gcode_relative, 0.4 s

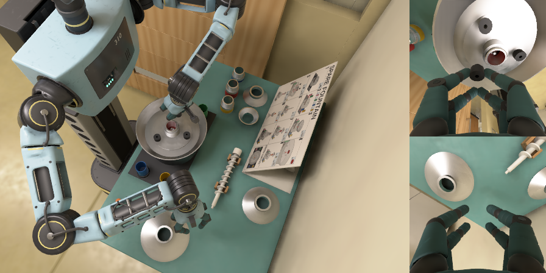R 484 -271 171, 17 -17 -97, 72 70 1, 29, tips 18 -22 131, 19 23 131, -19 22 131, -19 -22 131. L 270 42 201, -27 13 -96, -43 -90 0, 19, tips 19 16 130, 19 -18 131, -19 -6 127, -19 6 127. Base. Camera 570 -400 1143, -16 38 -91, 91 42 1

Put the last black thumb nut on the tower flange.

T1 G91 G1 X-0.2 Y0.3 Z0.2
T2 G91 G1 X-20.5 Y7.7 Z-31.4 A-0.2 B0.0 C-2.6 S3.9
